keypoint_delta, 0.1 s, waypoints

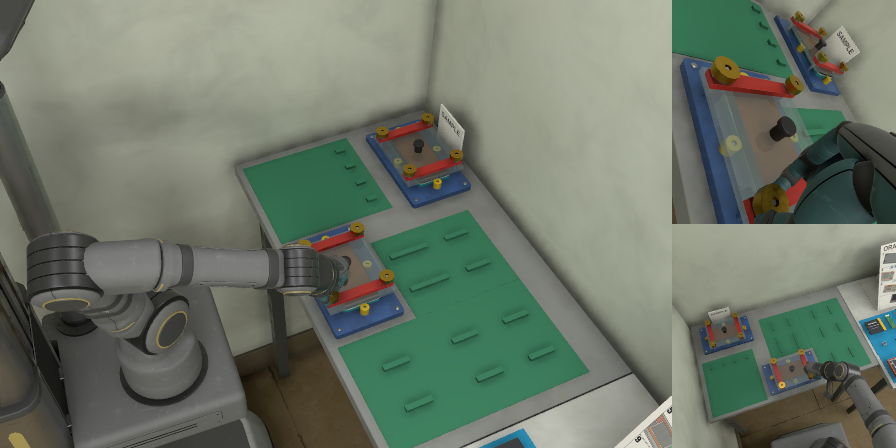R -9 1063 785, 0 100 0, 55 0 83, 9, tips 12 24 104, 13 54 105, 6 37 53. Base. Camera 1923, 0 75 66, 100 0 0

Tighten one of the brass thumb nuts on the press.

R500499500504501508497501492t512537479i508466480m500500500 B500500500
